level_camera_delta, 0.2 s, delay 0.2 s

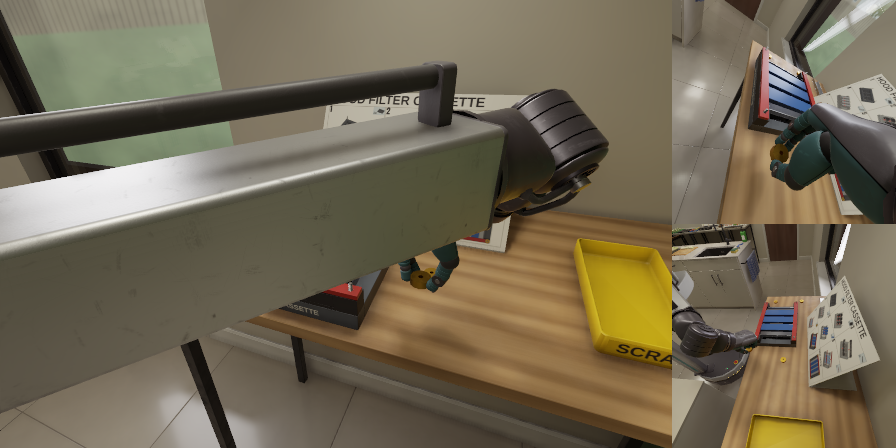R 94 310 385, 0 100 0, -63 0 78, 20, tips 15 30 122, 23 65 123, 7 64 123, -8 29 64, -17 31 56. Base. Camera 425, -3 50 86, 100 6 0

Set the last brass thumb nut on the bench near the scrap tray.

R603506463500561499485t501512496i499492498m500495498r500500498l500500501 B500500500
